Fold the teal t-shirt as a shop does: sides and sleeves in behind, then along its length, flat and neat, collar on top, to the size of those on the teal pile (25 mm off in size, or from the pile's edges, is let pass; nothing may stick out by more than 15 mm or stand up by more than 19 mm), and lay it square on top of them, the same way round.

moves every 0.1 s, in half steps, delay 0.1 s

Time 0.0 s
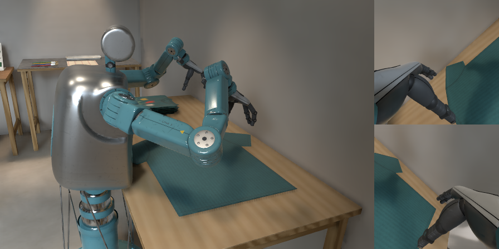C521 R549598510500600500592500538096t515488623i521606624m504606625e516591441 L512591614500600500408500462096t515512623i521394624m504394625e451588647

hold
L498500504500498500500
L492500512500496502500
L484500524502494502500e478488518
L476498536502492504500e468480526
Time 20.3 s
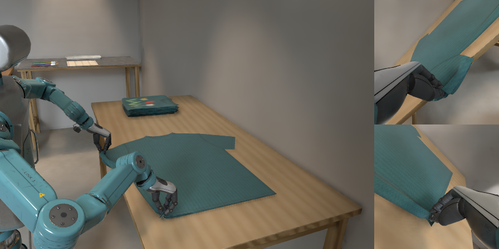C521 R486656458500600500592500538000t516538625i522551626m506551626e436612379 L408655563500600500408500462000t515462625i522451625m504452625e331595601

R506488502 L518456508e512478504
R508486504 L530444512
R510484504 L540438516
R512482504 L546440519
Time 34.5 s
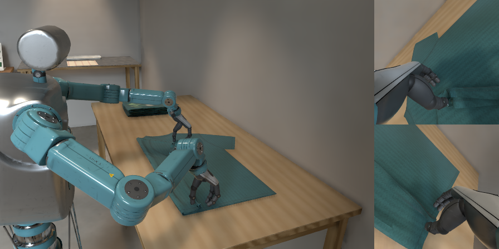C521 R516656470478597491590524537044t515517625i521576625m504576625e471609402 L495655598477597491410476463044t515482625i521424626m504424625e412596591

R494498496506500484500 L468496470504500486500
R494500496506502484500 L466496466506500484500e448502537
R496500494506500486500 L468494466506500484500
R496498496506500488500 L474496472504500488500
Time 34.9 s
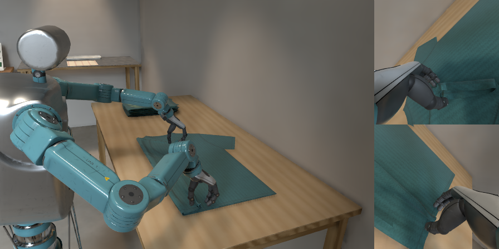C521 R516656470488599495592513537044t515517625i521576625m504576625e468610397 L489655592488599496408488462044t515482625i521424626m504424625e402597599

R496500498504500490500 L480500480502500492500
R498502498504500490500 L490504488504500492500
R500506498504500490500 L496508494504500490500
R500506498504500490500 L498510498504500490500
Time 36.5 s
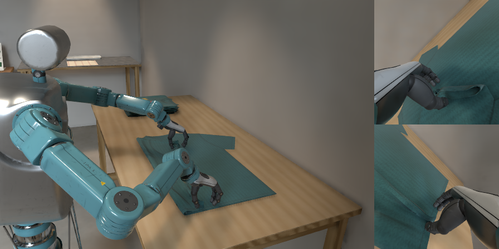C521 R520658471505600502592495538044t515517625i521576625m504576625e465612394 L493658587505600502408505462044t515482625i521424626m504424625e399602600

R520500508 L532498496
R520500508 L530500496
R518500508 L530500498
R520500506 L530500496
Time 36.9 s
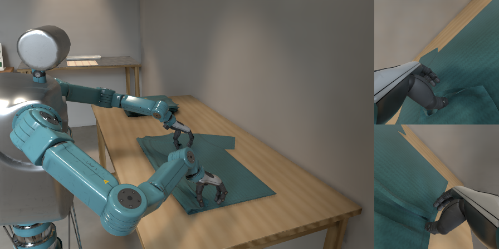C521 R525658473505600502592495538044t515517625i521576625m504576625e467612397 L501658586505600502408505462044t515482625i521424626m504424625e405602596

R520500508 L530500496
R520500508 L530500498e526492478
R518502508 L530500498e526490478
R516500506 L528500496
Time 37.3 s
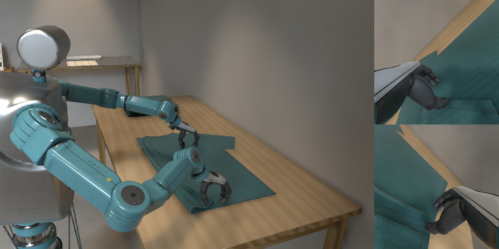C521 R529658474505600502592495538044t515517625i521576625m504576625e468612400 L507658586505600502408505462044t515482625i521424626m504424625e410601591

R514500506 L522502496
R512500504 L516498500
R508498502 L510496500
R504486502 L508486500
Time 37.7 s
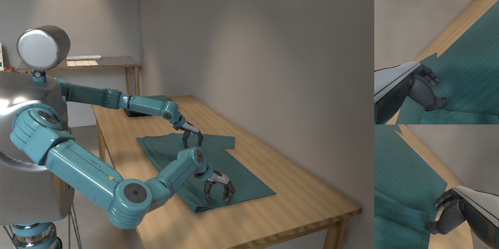C521 R532658476505600502592495538044t515517625i521576625m504576625e469612402 L511658585505600502408505462044t515482625i521424626m504424625e415601587

R504472502 L506474498
R504464502 L504466498
R504464502 L504464500
R504466502 L504464500
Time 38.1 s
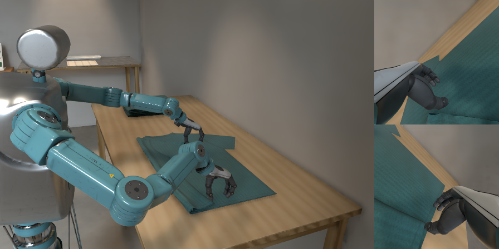C521 R533652476505600502592495538044t515517625i521576625m504576625e470610402 L512652585505600502408505462044t515482625i521424626m504424625e415599587

R504468502 L504468500
R502480500 L502480500
R502492500 L502492498
hold
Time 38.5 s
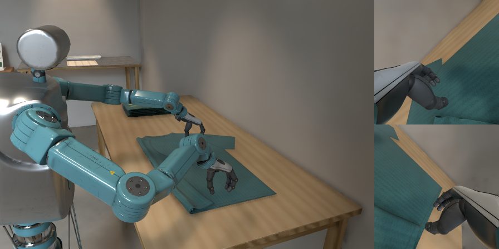C521 R533647476505600502592495538044t515517625i521576625m504576625e472607403 L513647585505600502408505462044t515482625i521424626m504424625e416596587

hold
hold
R496500500502500498500
R494502500
R490506498502500496500
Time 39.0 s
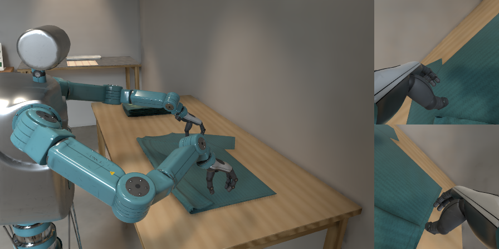C521 R533647476505600503592494538044t515517625i521576625m504576625e471608403 L513647585505600502408505462044t515482625i521424626m504424625e416596587

R486510496502500494500
R480514496502500492500
R478516496504500490500
R476518496504500490500
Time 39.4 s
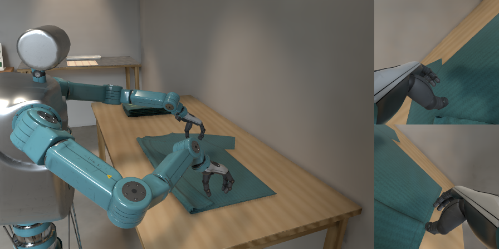C521 R530649476510599504592489538044t515517625i521576625m504576625e470609400 L513647585505600502408505462044t515482625i521424626m504424625e416596587

R476522494504500490500
R478526494
R480528492
R480522492500500500500
